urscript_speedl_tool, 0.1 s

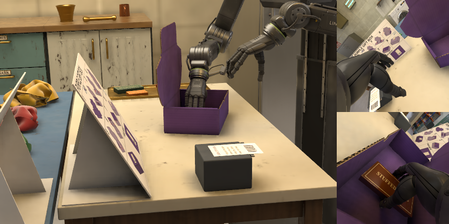R 90 482 1758, 0 100 0, -22 0 -98, 69, tips 13 -1 105, 18 79 106, 4 82 105, -11 80 102, -23 79 90. L 196 296 1465, -17 99 -1, 98 17 10, 70, tips 12 2 104, 17 -81 105, 3 -81 106, -10 -81 102, -23 -81 89. Base. Camera 497, -1 26 97, 100 3 0

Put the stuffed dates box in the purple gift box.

speedl(in_tool([-0.003, -0.009, -0.040, 0.00, 0.00, 0.00]), a=5) # right
rq_move(40) # right
set_thumb([0.000, 0.000, 0.000]) # right
set_index([0.000, 0.000, 0.000]) # right
set_middle([0.000, 0.000, 0.000]) # right
set_ring([0.000, 0.000, 0.000]) # right
set_little([0.000, 0.000, 0.000]) # right
speedl(in_tool([0.000, 0.000, 0.000, 0.00, 0.00, 0.00]), a=5) # left
rq_move(34) # left
set_thumb([0.000, 0.000, 0.000]) # left
set_index([0.000, 0.000, 0.000]) # left
set_middle([0.000, 0.000, 0.000]) # left
set_ring([0.000, 0.000, 0.000]) # left
set_little([0.000, 0.000, 0.000]) # left
set_base([0.000, 0.000, 0.00])
